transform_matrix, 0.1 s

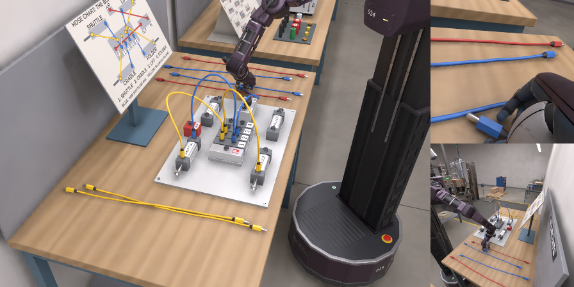R 378 -400 873, 9 -39 -92, -99 -8 -6, 13, tips 12 21 104, 12 57 105, 5 37 62, -8 34 56, -18 33 50. Base. Camera 1180 922 1839, -35 -69 -64, -89 46 -1
matrix: 0.049 -0.995 0.089 0.378 -0.919 -0.080 -0.387 -0.400 0.392 -0.063 -0.918 0.873; gripper: 0.013; thumb: 0.012 0.021 0.104; index: 0.012 0.057 0.105; middle: 0.005 0.037 0.062; ring: -0.008 0.034 0.056; little: -0.018 0.033 0.050
base: 0.000 0.000 0.000

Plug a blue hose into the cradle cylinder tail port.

matrix: 0.050 -0.994 0.096 0.378 -0.918 -0.084 -0.387 -0.402 0.393 -0.069 -0.917 0.868; gripper: 0.009; thumb: 0.012 0.024 0.104; index: 0.012 0.055 0.106; middle: 0.005 0.036 0.062; ring: -0.008 0.034 0.055
